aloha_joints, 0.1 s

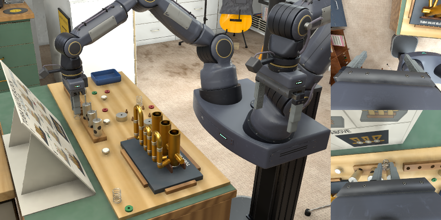R joints -2 50 5 64 -25 70 15, 606 -192 939, 0 0 -100, 0 -100 0, 21. L joints 1 -17 -12 106 -23 86 -12, 266 376 1124, 0 0 -100, 0 -100 0, 110. Torso joints 513. Base. Camera 856 996 1583, -39 -79 -48, -90 44 1
[0.017, -0.301, -0.212, 1.854, -0.404, 1.507, -0.211, 1.00, -0.035, 0.878, 0.084, 1.108, -0.440, 1.223, 0.256, 0.19, 0.513, 0.000, 0.000, 0.000]

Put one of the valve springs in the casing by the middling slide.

[0.017, -0.301, -0.212, 1.854, -0.404, 1.507, -0.211, 1.00, -0.093, 0.818, 0.090, 1.081, -0.424, 1.325, 0.277, 0.17, 0.513, 0.000, 0.000, 0.000]
